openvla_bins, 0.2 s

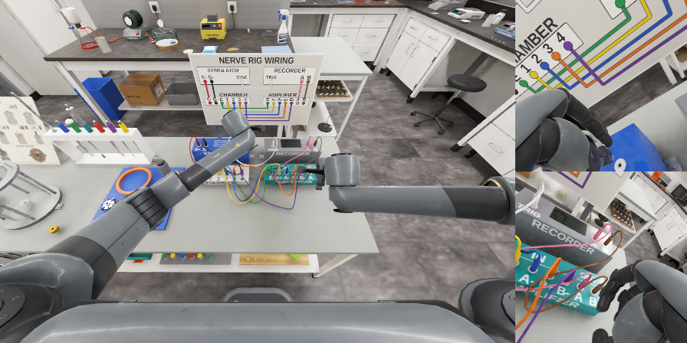R 216 33 633, 0 62 79, 34 -74 58, 9, tips 17 29 108, 26 64 109, 6 44 75, -13 40 66. L -74 -145 781, -3 51 86, 15 85 -50, 0, tips 17 -45 123, 25 -61 126, 6 -48 121, -14 -43 57. Base. Head 0 52. Camera 661, 0 -62 -79

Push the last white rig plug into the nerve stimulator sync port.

128 128 128 128 128 128 23 128 128 128 128 128 128 128 128 128 128 128 128 128 128 128 128 129 127 0 128 128 128 128 128 128 128 128 128 128 128 128 128 128 128 128 128
